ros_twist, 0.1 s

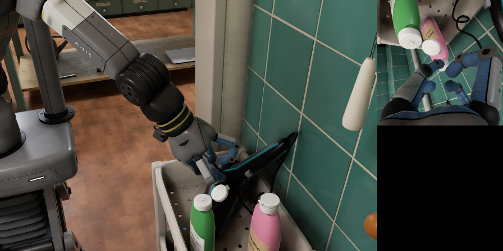R 357 429 1087, 24 52 -82, 20 80 56, 6, tips 0 0 123, 19 0 91, 0 19 91, -19 0 91. Camera 843 204 1543, -79 27 -54, 32 95 0

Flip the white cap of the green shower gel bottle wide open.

twist: {linear: {x: -0.037, y: -0.089, z: 0.155}, angular: {x: 0.00, y: 0.00, z: 0.00}}
gripper: {position: 0.006}
thumb: {thumb_x: 0.000, thumb_y: 0.000, thumb_z: 0.000}
index: {index_x: 0.000, index_y: 0.000, index_z: 0.000}
middle: {middle_x: 0.000, middle_y: 0.000, middle_z: 0.000}
ring: {ring_x: 0.000, ring_y: 0.000, ring_z: 0.000}
